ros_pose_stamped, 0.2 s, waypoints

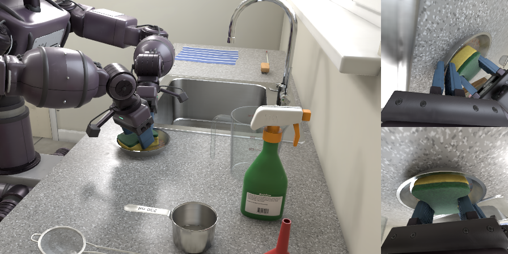R 643 -334 936, 20 29 -93, -83 56 0, 44. L 640 -266 935, 9 -57 -82, 14 -80 58, 7. Camera 888 -1165 1362, -13 90 -41, 99 16 4
right_pose: {position: {x: 0.6431, y: -0.3343, z: 0.9362}, orientation: {x: -0.460, y: 0.869, z: 0.085, w: 0.159}}
right_gripper: {position: 0.0441}
left_pose: {position: {x: 0.6395, y: -0.2656, z: 0.9347}, orientation: {x: 0.949, y: 0.082, z: 0.022, w: 0.302}}
left_gripper: {position: 0.0071}

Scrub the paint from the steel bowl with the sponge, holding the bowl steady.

right_pose: {position: {x: 0.6687, y: -0.3229, z: 0.9337}, orientation: {x: -0.464, y: 0.868, z: 0.085, w: 0.155}}
right_gripper: {position: 0.0417}
left_pose: {position: {x: 0.6412, y: -0.2640, z: 0.9355}, orientation: {x: 0.950, y: 0.085, z: 0.023, w: 0.301}}
left_gripper: {position: 0.0066}
